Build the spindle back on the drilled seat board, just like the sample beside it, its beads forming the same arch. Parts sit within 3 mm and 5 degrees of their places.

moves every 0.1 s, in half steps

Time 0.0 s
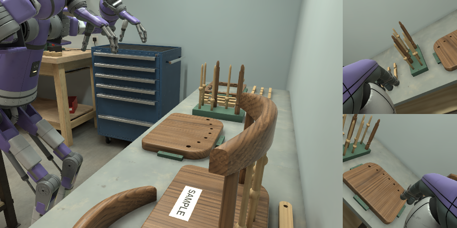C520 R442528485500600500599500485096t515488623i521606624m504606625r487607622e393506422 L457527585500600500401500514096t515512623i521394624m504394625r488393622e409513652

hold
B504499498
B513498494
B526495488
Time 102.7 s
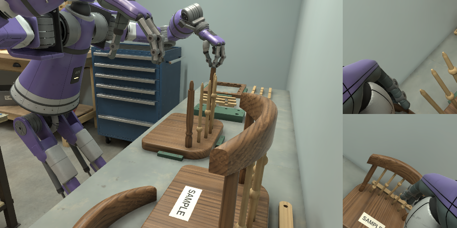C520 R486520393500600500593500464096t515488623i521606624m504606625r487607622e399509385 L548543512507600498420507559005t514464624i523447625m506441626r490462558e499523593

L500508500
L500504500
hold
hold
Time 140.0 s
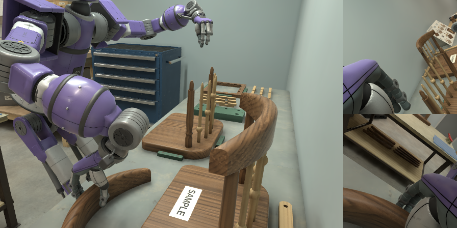C520 R460603377501600500408501539048t515516624i524578625m506578625r490540566e420527389 L541525549511592463470539587021t513481625i524449625m506443626r490464562e471516621

L497512563491516494500
L498518539495510496500
L499514517
L499506506
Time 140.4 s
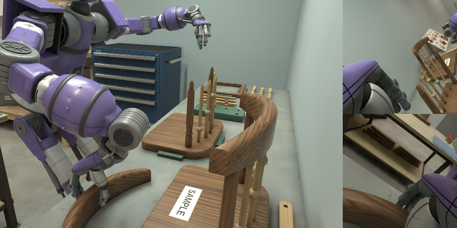C520 R460603377501600500408500539048t515516624i524578625m506578625r490540566e420527389 L541528559511590458478544587021t513481625i524449625m506443626r490464562e466511624

hold
hold
Rt500503500i500497500m500497500
Rt500505500i500495500m500495500
Ri500495500m500495500
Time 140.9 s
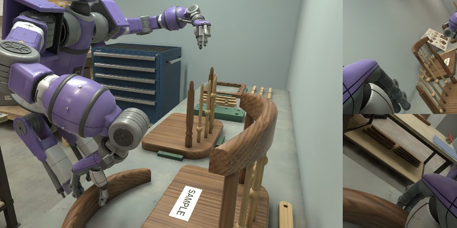C520 R460603377501600500408501539041t515519624i524574625m506575625r490540566e420527389 L541528559511590458478543587021t513481625i524449625m506443626r490464562e466511624

Rt500504500i500495500m500495500
Rt500504500i500495500m500495500
Rt500504500i500495500m500495500
Rt500504500i500495500m500495500
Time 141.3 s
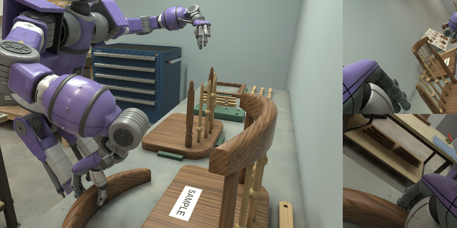C520 R460603377501600500408501539031t515523624i524568625m506569625r490540566e420527389 L541528559511590458478543587021t513481625i524449625m506443626r490464562e466511624

Rt500504500i500495500m500495500
Rt500504500i500495500m500495500
Rt500504500i500495500m500495500
Rt500502499i500498499m500499499
Rt500508498i499496498m500497498r500500498
R502500499t501513496i499494498m500495497r500500497
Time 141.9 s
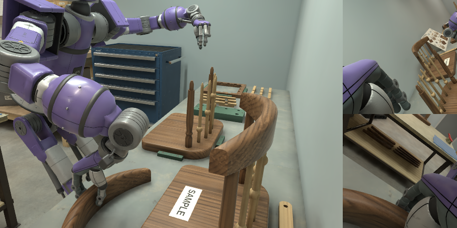C520 R460603377501600500408500539025t515525624i524565626m507565625r490540566e420527389 L541528559511590458478543587021t513481625i524449625m506443626r490464562e466511624

Rt501515496m499494498
R500496500i499493498r500500497
R500486500t501513497r500500497
R500474500m500494498
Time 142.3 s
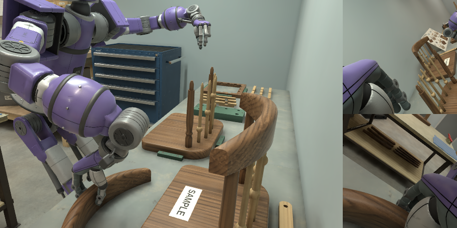C520 R460602377500600500408500539023t515527624i523564625m506565625r490541562e420527389 L541528559511590458478543587021t513481625i524449625m506443626r490464562e466511624

R500454500r500500497
R500438500500498500500
R501440502500490500500
R502454503500478500500t501514496r500501497
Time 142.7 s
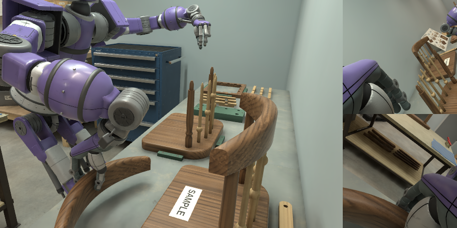C520 R460591377500600500407500536023t515527624i523564625m506564625r490541559e418522387 L541528559511590458478543587021t513481625i524449625m506443626r490464562e466511624

R502472503500470500500e502476496
R502482503500466500500e501476497
R502486503500464500500r500501499e496482498
R500490504500462500500e496480498
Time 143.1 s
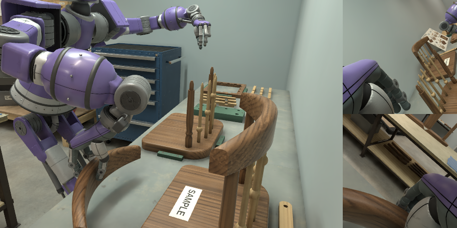C520 R460587378500600500401500515023t515527624i523564625m506564625r490542556e417518387 L541528559511590458478543587021t513481625i524449625m506443626r490464562e466511624

R500490504500462500500e499482498
R502490503500464500500e494488499
R502490503500464500500e492492498
R502490503500464500500
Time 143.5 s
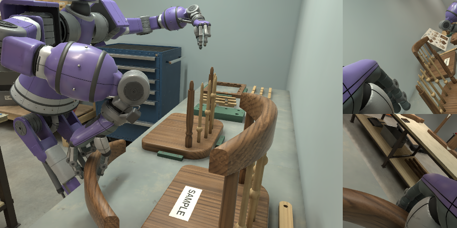C520 R460585379500600500401500486023t515527624i523564625m506564625r490542556e416515386 L541528559511590458478543587021t513481625i524449625m506443626r490464562e466511624

R501490506500464500500
R501490506500464500500
R502488503500464500500
R502486503500462500500
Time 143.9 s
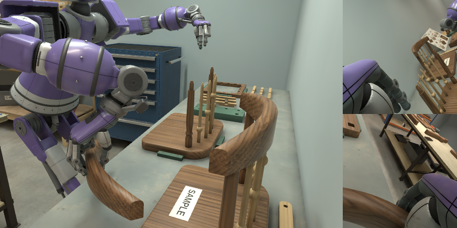C520 R461582380500600500410500456023t515527624i523564625m506564625r490542556e414514386 L541528559511590458478543587021t513481625i524449625m506443626r490464562e466511624

R501486506500464500500
R501486506500464500500
R501486506499464498500
R504486507499464498500
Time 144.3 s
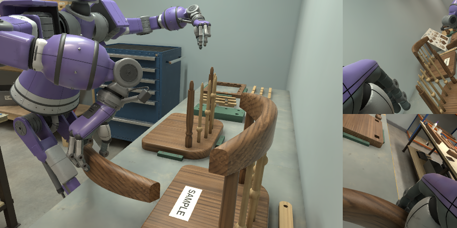C520 R461580381500600500423500436023t515527624i523564625m506564625r490542556e410513385 L541528559511590458478543587021t513481625i524449625m506443626r490464562e466511624

R501484506500464500500
R501484506501462502500
R503484508502464499500
R503484508502464499500
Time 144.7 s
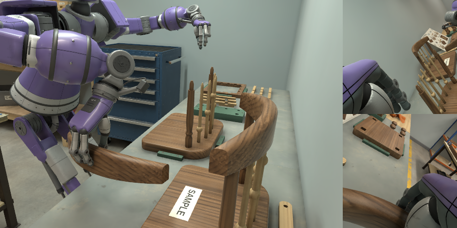C520 R462577382500600500447500415023t515527624i523564625m506564625r490542556e405512385 L541528559511590458478543587021t513481625i524449625m506443626r490464562e466511624

R503482508500464500500
R501484506500464500500
R503484505500464500500
R504482507500462500500
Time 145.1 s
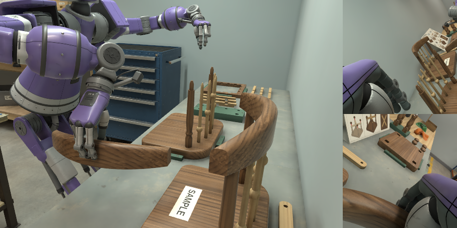C520 R462574384500600500469500405023t515527624i523564625m506564625r490542556e400512385 L541528559511590458478543587021t513481625i524449625m506443626r490464562e466511624

R504480507500462500500
R505480504502464499500
R507480503502464499500
R505480504500464500500
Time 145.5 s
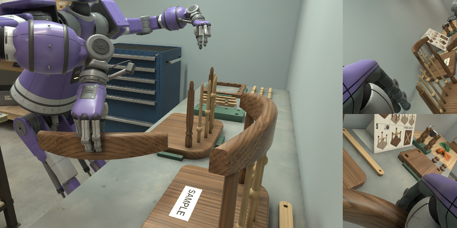C520 R464570385500600500501500400023t515527624i523564625m506564625r490542556e393512385 L541528559511590458478543587021t513481625i524449625m506443626r490464562e466511624

R505478504500464500500
R507476503500462500500
R511468503500464500500
R515458502503464501500
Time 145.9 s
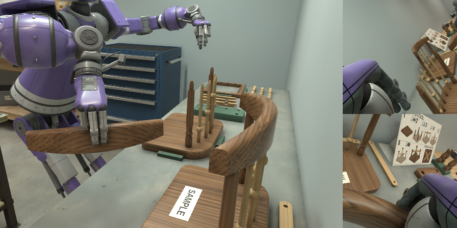C520 R465565385500600500525500403023t515527624i523564625m506564625r490542556e386512386 L541528559511590458478543587021t513481625i524449625m506443626r490464562e466511624

R519452500503464501500
R520450497501462502500
R521448496500462500500
R523446495502464499500
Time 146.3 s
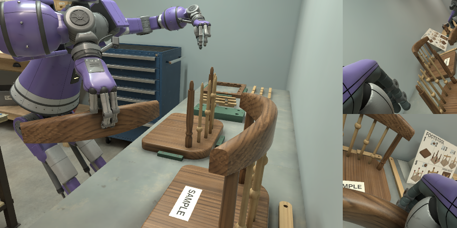C520 R470554385499600500554501416023t515527624i523564625m506564625r490542556e383511386 L541528559511590458478543587021t513481625i524449625m506443626r490464562e466511624

R524446497503464501500
R522448498501464502500
R524448501501462502500
R525454503501464502500
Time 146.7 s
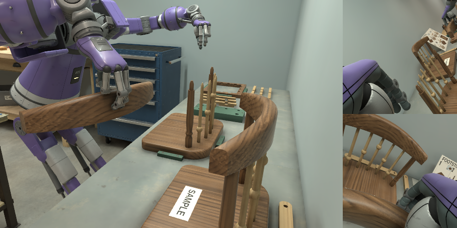C520 R475543385498600501575502434023t515527624i523564625m506564625r490542556e384509386 L541528559511590458478543587021t513481625i524449625m506443626r490464562e466511624

R526458507500464500500
R526460512500464500500
R532462520503468501500e528480499
R541464531503474501500e537474498
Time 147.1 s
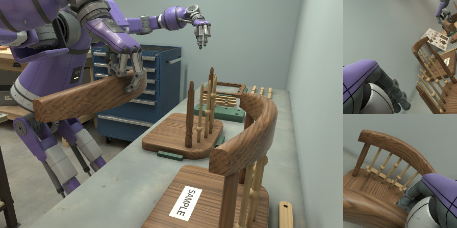C520 R481534388497600502590503456023t515527624i523564625m506564625r490542556e389506386 L541528559511590458478543587021t513481625i524449625m506443626r490464562e466511624

R554468553500484500500
R562476572 L501502502
R566486586
R562498588
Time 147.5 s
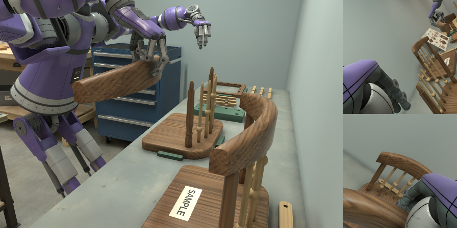C520 R494529402497600501593503463023t515527624i523564625m506564625r490542556e403500386 L541528559511590458478543587021t513481625i524449625m506443626r490464562e466511624

R563502590e585470515
R562502591e584468521
R561502589e585472527
R562504591e591474535
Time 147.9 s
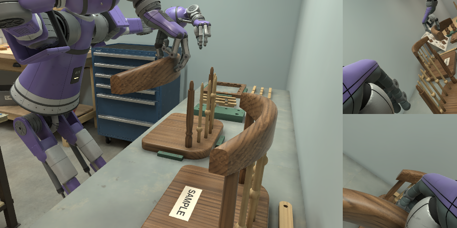C520 R507530422497600501593503463023t515527624i523564625m506564625r490542556e422493390 L541528559511590458478543587021t513481625i524449625m506443626r490464562e466511624

R562504591
R561502589
R562502591
R560504588
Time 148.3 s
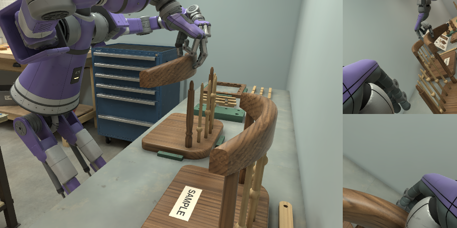C520 R519531440497600501593503462023t515527624i523564625m506564625r490542556e442490401 L541528559511590458478543588021t513481625i524449625m506443626r490464562e466511624

R560502588
R562502591
R561502589e568490578
R557502584e558492577 L500500500
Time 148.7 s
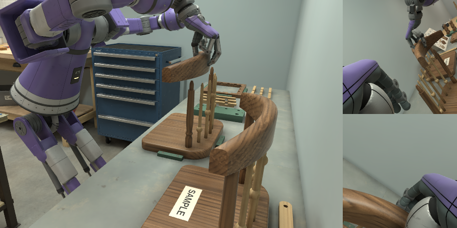C520 R534532461497600501593503462023t515527624i523564625m506564625r490542556e458488417 L541528559511590458478543588021t513481625i524449625m506443626r490464562e466511624

R550500572
R539502558
R527500540
R517498527
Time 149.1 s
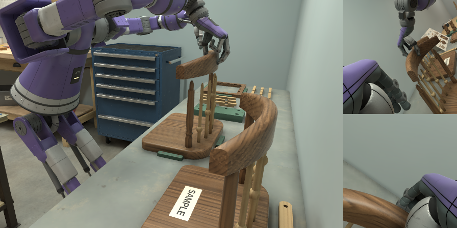C520 R543533475497600501593503462023t515527624i523564625m506564625r490542556e467488430 L541528559511590458478543587021t513481625i524449625m506443626r490464562e466511624

R508498514
hold
hold
hold
